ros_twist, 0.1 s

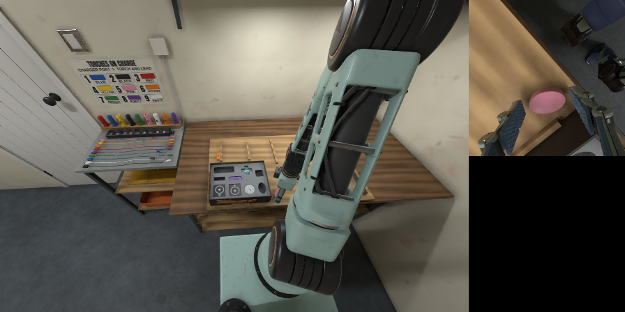R 302 -102 51, 0 -1 -100, -89 46 0, 69. Base. Camera -4 130 724, 62 -4 -78, -7 -100 0

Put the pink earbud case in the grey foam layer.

twist: {linear: {x: -0.004, y: 0.002, z: 0.002}, angular: {x: 0.00, y: 0.00, z: 0.00}}
gripper: {position: 0.069}
cmd_vel: {linear: {x: 0.000, y: 0.000}, angular: {z: 0.00}}
